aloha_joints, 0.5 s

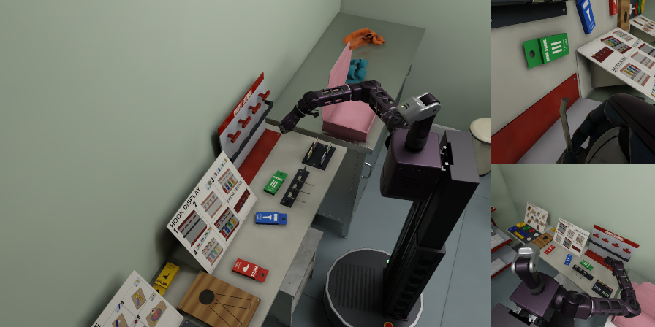R joints 58 70 -62 98 78 -45 -68, 557 -329 183, 60 -35 -72, 25 94 -24, 0, tips 15 31 90, 16 45 92, 5 37 58, -8 35 51, -18 34 46. Torso joints 781. Base. Camera 328 1053 1527, 20 -63 -75, -97 -22 -6
[1.016, 1.216, -1.088, 1.702, 1.364, -0.784, -1.193, 0.00, 0.015, 0.031, 0.090, 0.016, 0.045, 0.092, 0.005, 0.037, 0.058, -0.008, 0.035, 0.051, -0.018, 0.034, 0.046, 0.781, 0.000, 0.000, 0.000]

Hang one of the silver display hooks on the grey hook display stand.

[1.127, 1.079, -1.007, 1.227, 1.623, -0.932, -1.656, 0.00, 0.016, 0.035, 0.088, 0.017, 0.041, 0.090, 0.005, 0.037, 0.055, -0.008, 0.036, 0.049, -0.018, 0.035, 0.045, 0.781, 0.000, 0.000, 0.000]
